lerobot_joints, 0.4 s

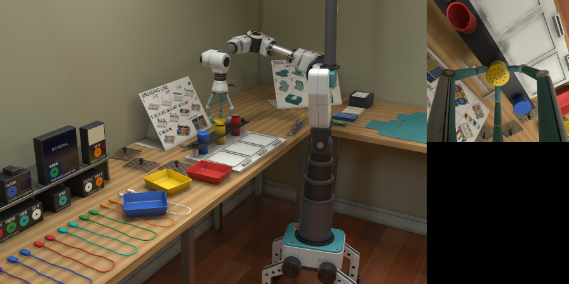R joints 109 17 -102 91 -75 83 150, 485 59 985, 0 0 -100, -19 98 0, 52, tips 0 -34 199, 28 16 199, -27 15 199. Torso joints 327. Base. Camera -186 2384 1794, 27 -89 -35, -96 -29 0
{"j1.pos": 109.1, "j2.pos": 17.1, "j3.pos": -101.9, "j4.pos": 90.8, "j5.pos": -74.7, "j6.pos": 83.1, "j7.pos": 150.1, "grip.pos": 30, "thumb_x.pos": 0.0, "thumb_y.pos": -33.6, "thumb_z.pos": 198.6, "index_x.pos": 27.8, "index_y.pos": 15.8, "index_z.pos": 199.1, "middle_x.pos": -27.0, "middle_y.pos": 15.5, "middle_z.pos": 198.9, "t1.pos": 326.8, "forward.pos": 0.0, "left.pos": 0.0, "turn_left.pos": 0.0}

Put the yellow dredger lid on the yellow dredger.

{"j1.pos": 108.3, "j2.pos": 17.1, "j3.pos": -102.3, "j4.pos": 90.9, "j5.pos": -75.5, "j6.pos": 82.3, "j7.pos": 150.3, "grip.pos": 21, "thumb_x.pos": 0.0, "thumb_y.pos": -19.0, "thumb_z.pos": 195.6, "index_x.pos": 8.1, "index_y.pos": 3.6, "index_z.pos": 193.1, "middle_x.pos": -8.5, "middle_y.pos": 5.1, "middle_z.pos": 193.9, "t1.pos": 326.8, "forward.pos": 0.0, "left.pos": 0.1, "turn_left.pos": 0.0}
